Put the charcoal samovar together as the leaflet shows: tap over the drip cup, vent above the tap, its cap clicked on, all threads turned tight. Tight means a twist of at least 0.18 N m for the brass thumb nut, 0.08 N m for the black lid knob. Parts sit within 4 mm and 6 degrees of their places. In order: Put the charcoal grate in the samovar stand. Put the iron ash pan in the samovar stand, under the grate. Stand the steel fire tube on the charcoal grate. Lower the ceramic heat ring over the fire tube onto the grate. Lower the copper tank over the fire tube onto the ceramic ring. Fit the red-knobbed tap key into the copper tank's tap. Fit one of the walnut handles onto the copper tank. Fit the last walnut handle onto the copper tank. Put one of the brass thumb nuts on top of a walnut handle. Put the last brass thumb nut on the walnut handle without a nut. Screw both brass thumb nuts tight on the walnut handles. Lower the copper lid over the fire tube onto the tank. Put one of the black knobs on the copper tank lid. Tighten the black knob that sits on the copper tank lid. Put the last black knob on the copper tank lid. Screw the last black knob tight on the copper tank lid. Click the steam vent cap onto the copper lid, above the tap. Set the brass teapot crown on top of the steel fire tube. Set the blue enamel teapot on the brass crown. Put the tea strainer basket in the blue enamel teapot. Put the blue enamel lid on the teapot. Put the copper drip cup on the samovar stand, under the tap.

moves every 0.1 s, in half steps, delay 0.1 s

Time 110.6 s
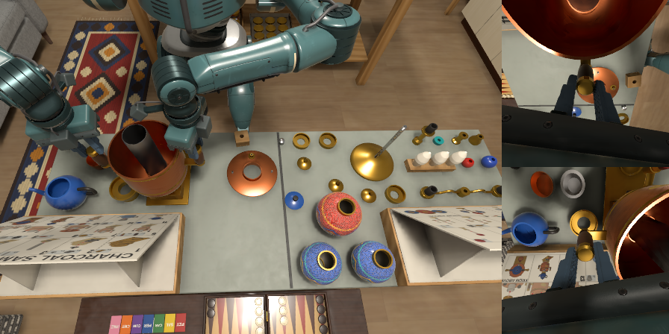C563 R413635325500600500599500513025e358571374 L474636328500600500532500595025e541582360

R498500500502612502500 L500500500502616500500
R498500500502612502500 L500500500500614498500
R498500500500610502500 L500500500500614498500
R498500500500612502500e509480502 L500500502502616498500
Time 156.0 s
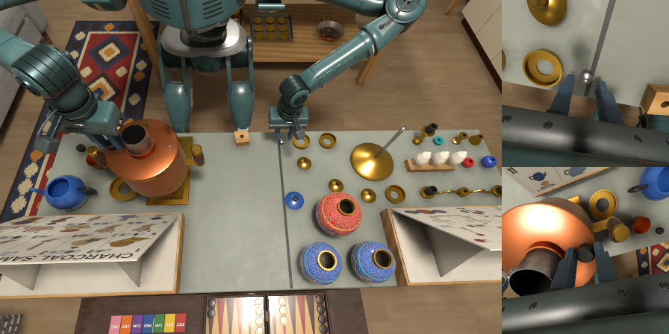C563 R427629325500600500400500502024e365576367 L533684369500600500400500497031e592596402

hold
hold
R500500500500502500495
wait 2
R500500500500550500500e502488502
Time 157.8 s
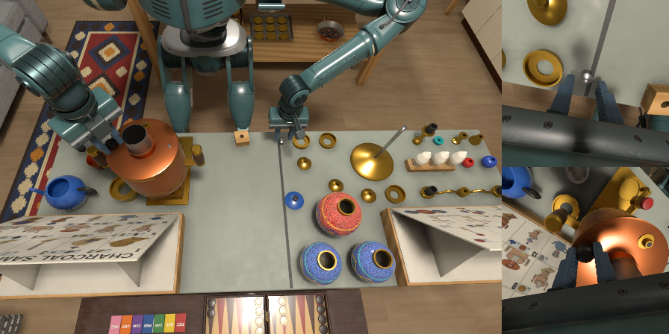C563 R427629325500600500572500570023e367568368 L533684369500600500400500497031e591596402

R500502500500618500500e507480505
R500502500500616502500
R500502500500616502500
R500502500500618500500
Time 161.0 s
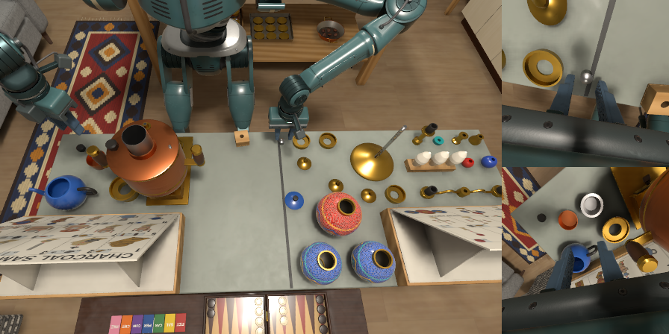C563 R395638342500600500597500476035e342572392 L533684369500600500400500497031e592596402

R444592535500426500503
R444594535498428500500e469560551
R443596533498430500500e473558552
R443596533500432498500e479550549
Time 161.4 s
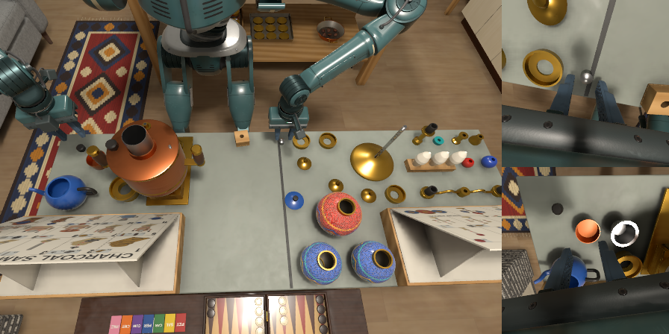C563 R382659350500600500595500531038e334585402 L533684369500600500400500497031e592596402

R445590533500440498500
R448580528498452500500
R461558522498466500500
R476538513500480500500
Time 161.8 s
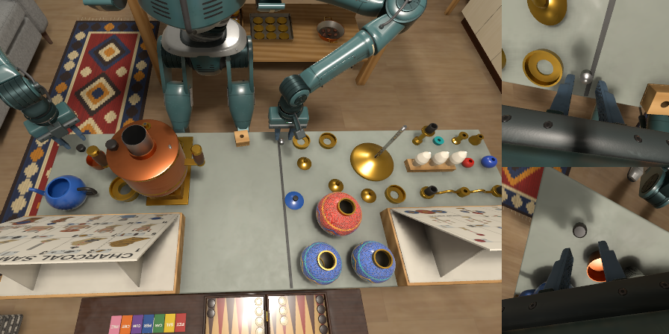C563 R370678357500600500574500567038e331594412 L533684369500600500400500497031e592596402

R487520507500490500500
R493510503500494500500
hold
hold
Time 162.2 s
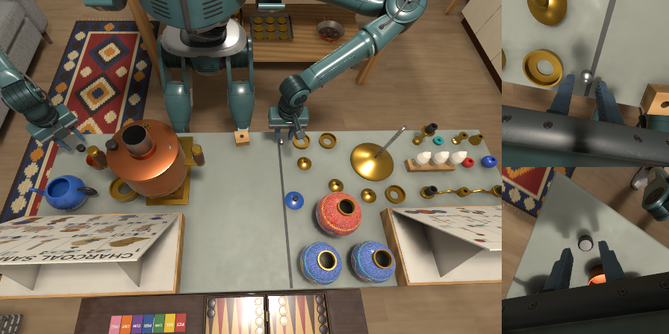C563 R367682358500600500569500573038e330595414 L533684369500600500400500497031e592596402

hold
R502516500
R502532500
R502534500
R502526500
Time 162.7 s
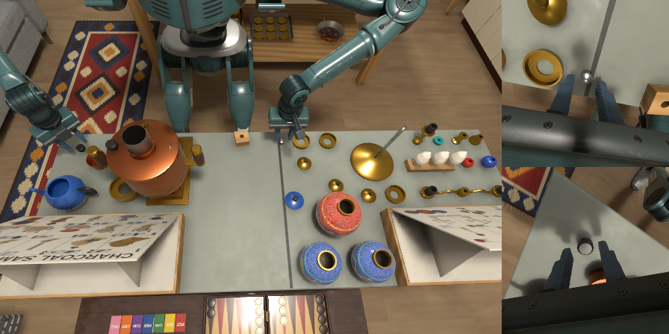C563 R368686358500600500569500573038e331595412 L533684369500600500400500497031e591596402

R500516500
R500510500500500500462e500508502
hold
hold
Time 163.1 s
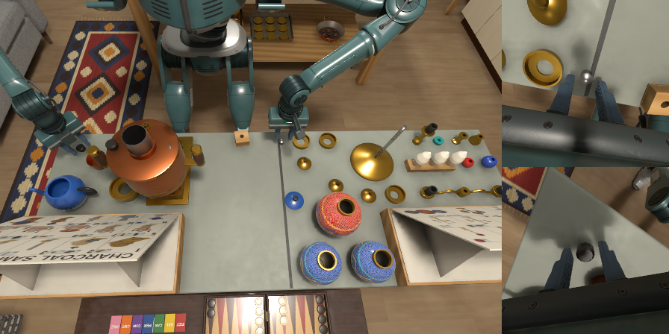C563 R368690358500600500569500573033e331596410 L533684369500600500400500497031e592597402

hold
hold
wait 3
R500496500
R500480500500498500500
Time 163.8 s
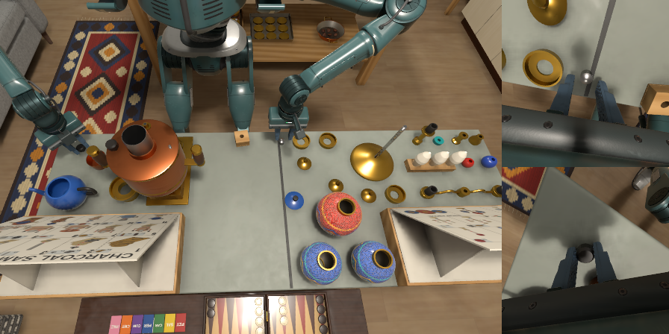C563 R368690358500600500569500573024e331597411 L533684369500600500400500497031e592597402

R504460497500492500500
R519438492500478500500
R537416489500460500500
R548400485500444500500
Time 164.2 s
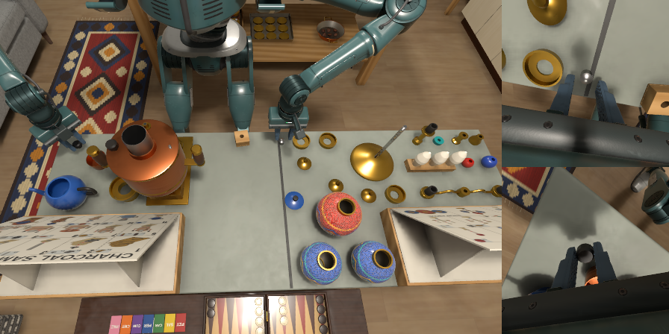C563 R370681357500600500563500578024e331596413 L533684369500600500400500497031e592597402

R556394481500436500500
R559392479500428500500
R561392476500424502500
R561398476500424502500
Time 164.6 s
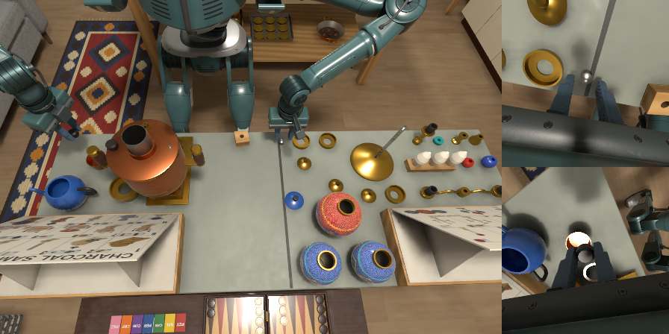C563 R381658353500600499520501598024e332592408 L533684369500600500400500497031e592597402

R563402476502422500500e527456440
R563406476502422500500e532452441
R564410474500422500500e536454442
R566416473500422498500e542458443
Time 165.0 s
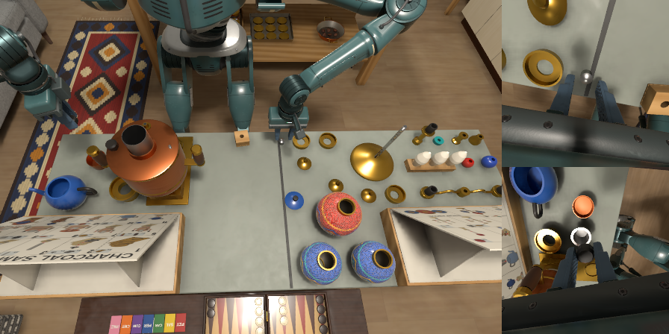C563 R395636347499600500461500592024e338583395 L533684369500600500400500497031e591596402

R568418473500424498500
R572422470500424500500
R576426469500422500500
R581432466500422500500
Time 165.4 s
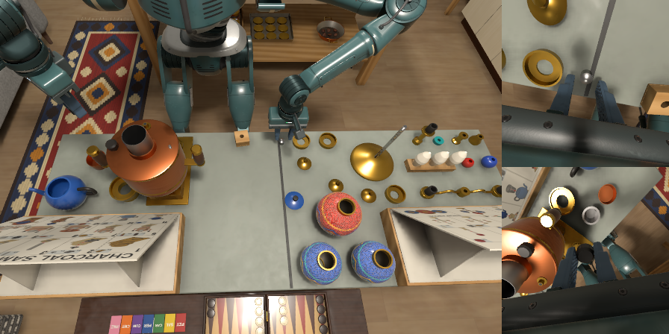C563 R410617341500600500416500555024e349574382 L533684369500600500400500497031e591596402

R587438463500422500500e581462446
R597452461500422500500e590468446
R604468460498424498500e598480447
R610496457498424498500e603496450
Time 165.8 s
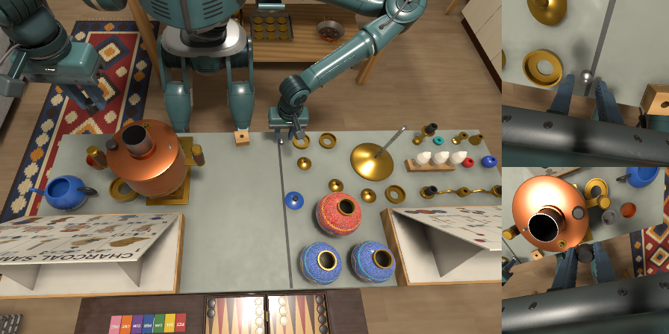C563 R430604333499600501400499498024e367566369 L533684369500600500400500497031e591596402

R608524457498426498500e599512455
R593556466500432498500e580530462
R571580476500442498500
R541578488498458498500
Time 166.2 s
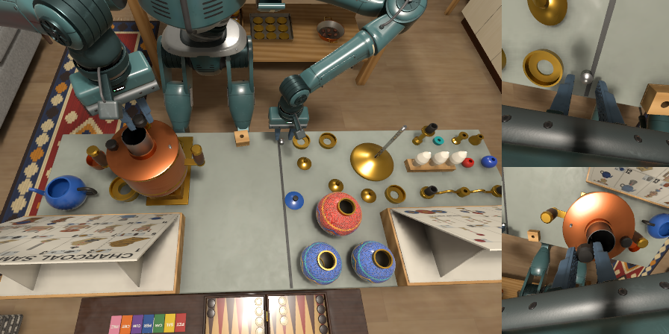C563 R453608324500600501416500445024e389568359 L533684369500600500400500497031e591596402

R518558497498472498500
R506536501498484500500
R500518500500492500500
R500508500
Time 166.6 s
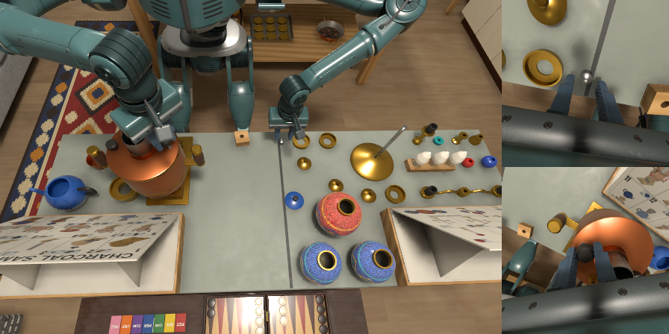C563 R459621323500600500432500427024e393575356 L533684369500600500400500497031e591596402

hold
hold
R498510511
R495520519
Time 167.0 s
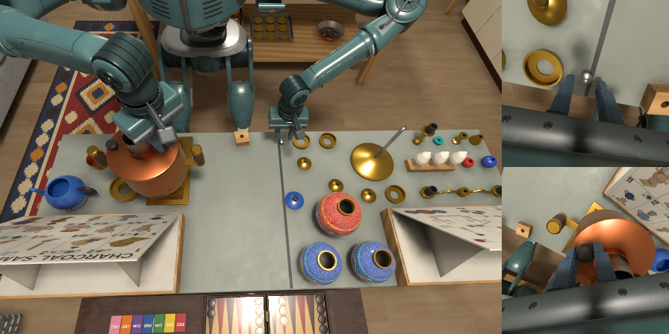C563 R459622323500600500433500426024e393575356 L533684369500600500400500497031e591596402

R495522515
R499520504
R500516500
R500510500
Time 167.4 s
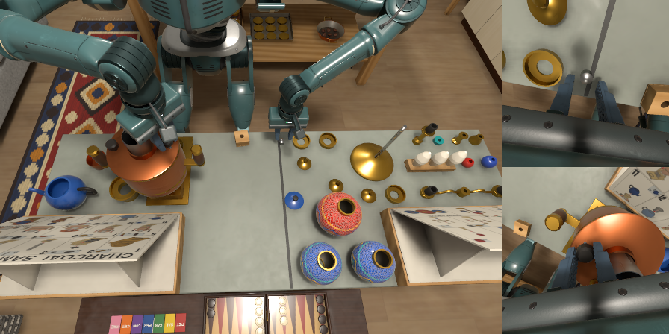C563 R458626326500600500433500426024e390577356 L533684369500600500400500497031e591596402

hold
hold
R500500500
hold
R500500500502508500504
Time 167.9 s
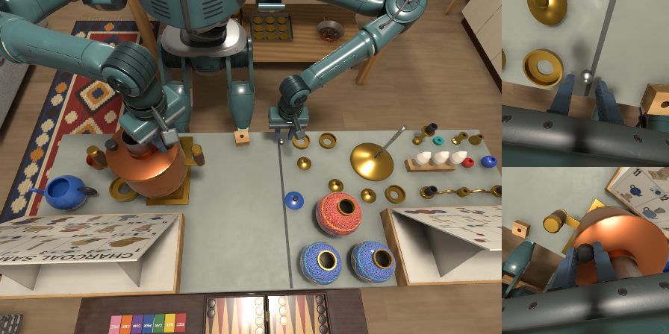C563 R458628326500600500433500426024e390578356 L533684369500600500400500497031e591596402

R500500500502550500500
R500500500502594500500
R500500500502612500500e501482504
R500500500502616500500
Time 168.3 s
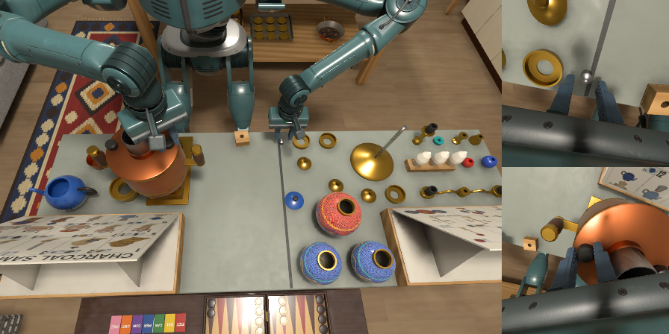C563 R458628326500600500411500455024e390577356 L533684369500600500400500497031e591596402

R500500500502616502500
R500500500500616502500
R500500500500616502500
R498500502500616502500
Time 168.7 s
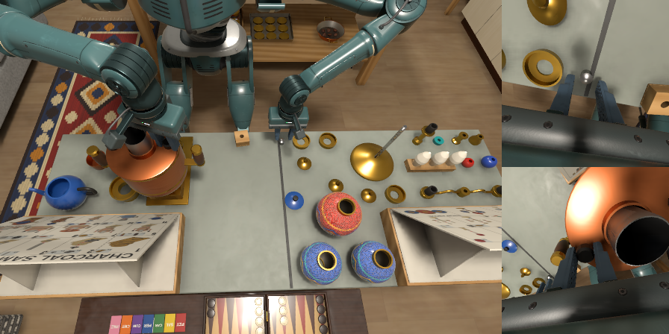C563 R458628326500600501409500541024e391574357 L533684369500600500400500497031e591596402

R498500502500616502500
R498500500500616502500e503478506
R500500500500616502500
R500500500500616502500
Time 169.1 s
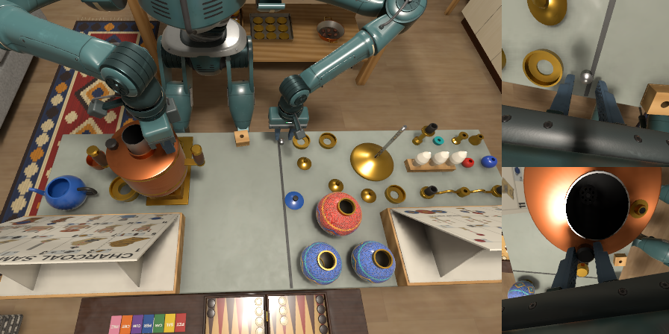C563 R458628326501600500474500596024e391570358 L533684369500600500400500497031e592596402

R498500500502616502500
R498500500502618502500
R498500500500616502500
R500500500500616502500e508476509
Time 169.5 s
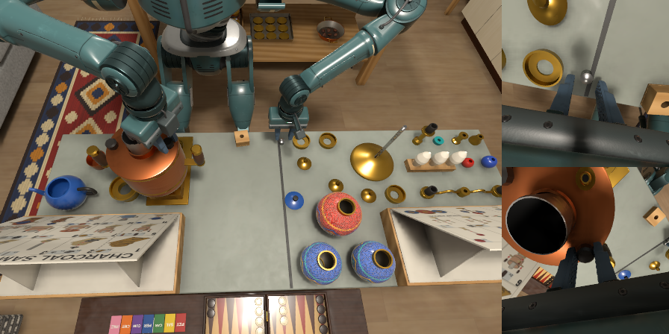C563 R458628326500600500558500581024e391567359 L533684369500600500400500497031e591596402

R500500502500616502500
R500500502500618502500
R498500500500616502500
R498500500500616502500e510474510
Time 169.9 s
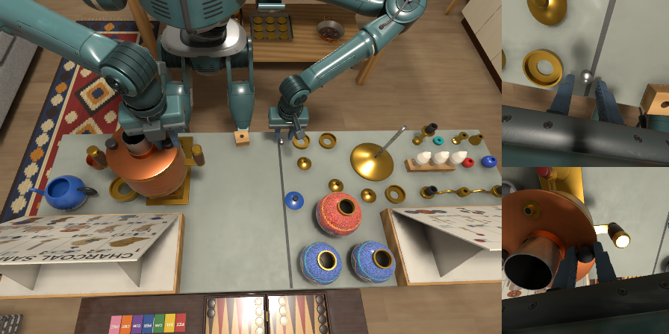C563 R458628326500600500600500505024e393562360 L533684369500600500400500497031e591596402

R498500500500616502500
R498500500500616502500
R498500500500616502500
R498500500500612502500
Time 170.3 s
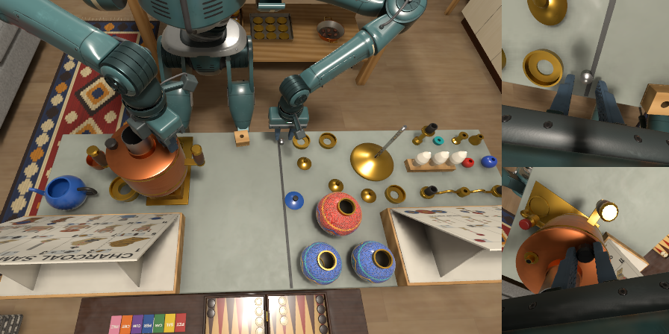C563 R458628326500600500568500426024e395557363 L533684369500600500400500497031e591596402

R500500500502588502500
R500500500502558502510
R500500500500530500507
R500500500
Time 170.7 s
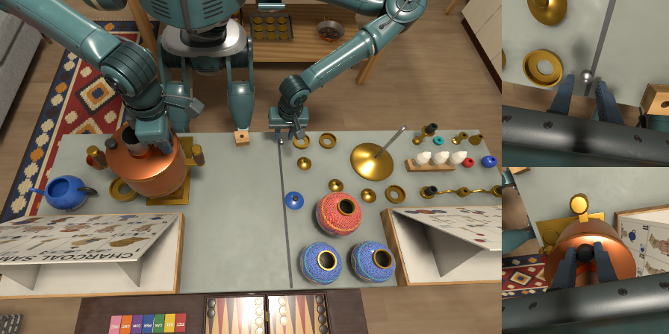C563 R458628326500600500508500400029e397553365 L533684369500600500400500497031e591596402

hold
R500500500500492500500
R500500500500450500500e497508496
R500500502500404500500
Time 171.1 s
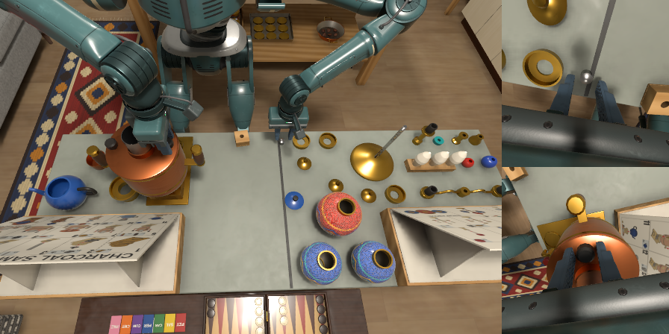C563 R458628326500600500506500400031e397553365 L533684369500600500400500497031e591596402

R500500500500386500500
R500500500500384500500
R500500500500382500500
R500500500500382500500e490522490
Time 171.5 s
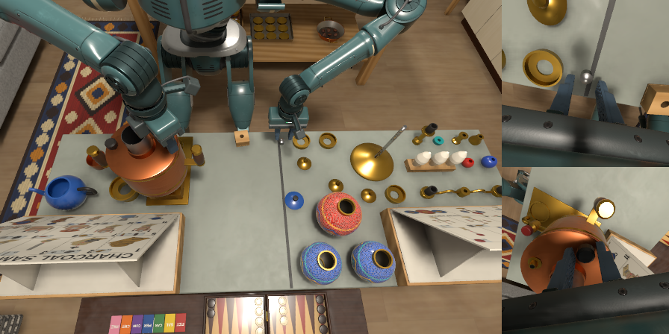C563 R458628326500600500575500434031e395558362 L533684369500600500400500497031e591596402

R500500500500382500500
R502500500500382498500
R500502500502384498500
R500500500500384500500e495516495
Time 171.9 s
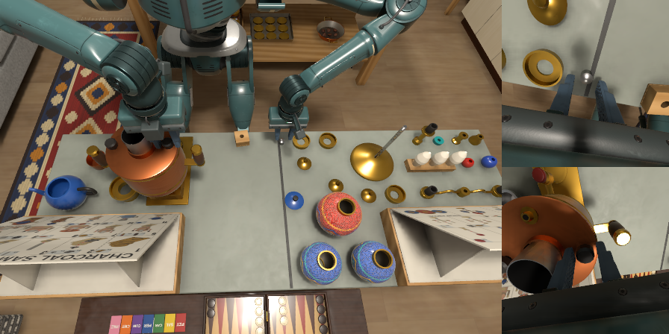C563 R458628326500600500598500518031e392563360 L533684369500600500400500497031e591596402

R502500500500382500500
R500500502500382500500
R500500500500382498500
R500500500500382498500e495512497
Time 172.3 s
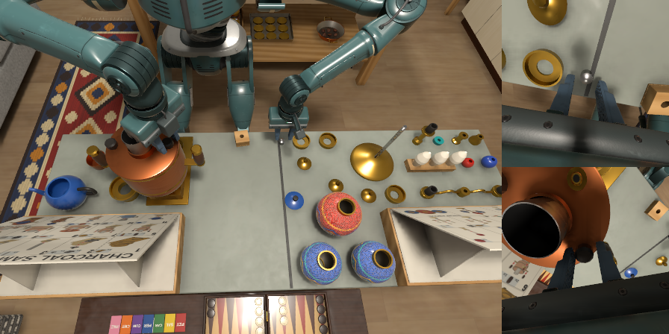C563 R458628326500600500547500588031e391568359 L533684369500600500400500497031e591596402

R500500500500384500500
R500500500500384500500
R500500500500382500500
R500500500500382498500
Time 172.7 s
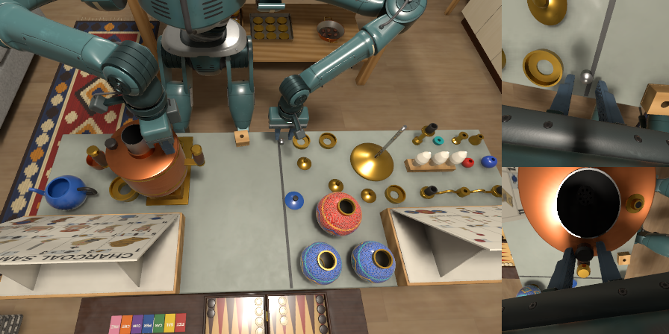C563 R458628326500600500461500592031e391571358 L533684369500600500400500497031e592596402

R500500500500384498500
R500500500500382500500e500508498
R500500500500382500500
R502500502500384500500
